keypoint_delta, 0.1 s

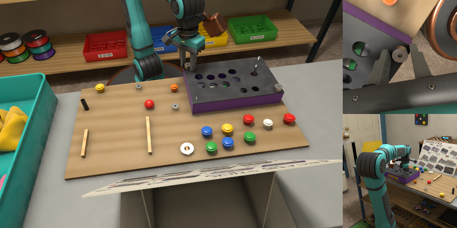R 30 523 693, 0 100 -1, -76 0 65, 33. Camera 610, -4 75 66, 100 6 0

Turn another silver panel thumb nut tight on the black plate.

R501500499512500533486499471
